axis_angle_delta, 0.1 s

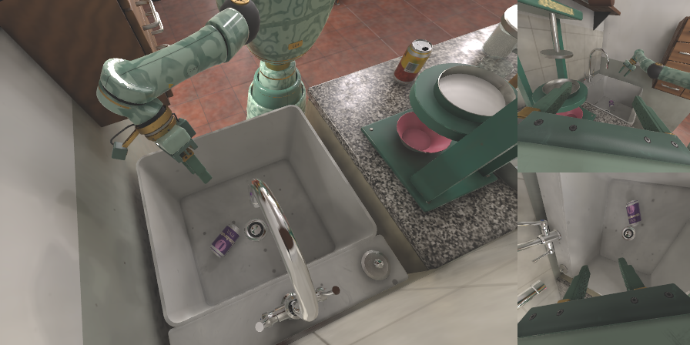R 621 -478 475, 41 23 -88, -81 -35 -47, 53. L 487 196 680, 46 -88 -12, -89 -45 -10, 110. Camera 905 -428 934, -44 14 -89, 38 93 -5

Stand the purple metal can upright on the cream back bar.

right position: -0.3 -0.5 -0.5; rotation: -0.18 0.51 -0.84 5.9
left position: 0.0 0.0 0.0
